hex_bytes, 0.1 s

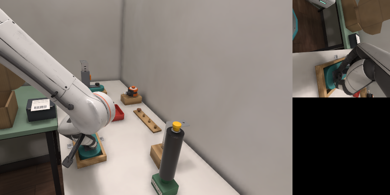R -180 433 505, 21 86 46, -90 -1 43, 12, tips 18 39 176, 24 83 178, 9 62 96, -14 59 85, -31 57 77. Base. Camera 494, 4 40 91, 99 -10 0

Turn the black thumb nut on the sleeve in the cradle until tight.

800800800800800800E167FF7E28007F5824801800800800800800800800800800800800800
